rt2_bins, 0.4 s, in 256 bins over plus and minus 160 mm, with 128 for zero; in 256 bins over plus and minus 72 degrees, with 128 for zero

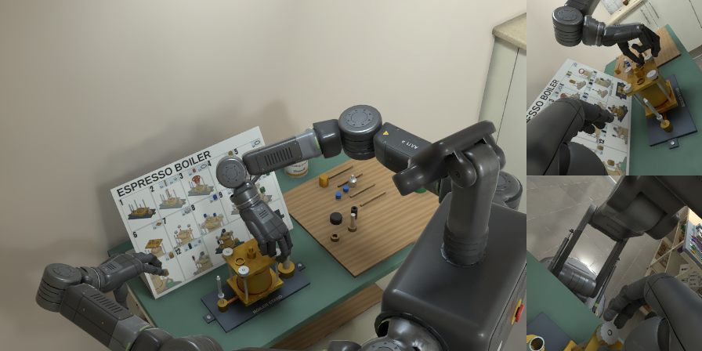R 445 -85 156, -4 1 -100, -98 20 4, 26, tips 14 26 125, 24 68 126, 6 68 126, -10 40 66, -21 39 60. L 596 196 208, -4 -28 -96, 10 95 -28, 96, tips 15 12 123, 21 -106 124, 4 -106 125, -13 -107 122, -28 -104 102. Base. Camera -147 727 1281, 45 -60 -66, -83 -56 -6

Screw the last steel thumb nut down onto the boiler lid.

0 128 128 128 128 128 128 217 128 134 128 128 123 128 128 123 128 128 128 128 128 128 128 128 128 128 128 128 128 0 128 128 128 128 128 128 128 128 128 128 128 128 128 128 128 128 128 128
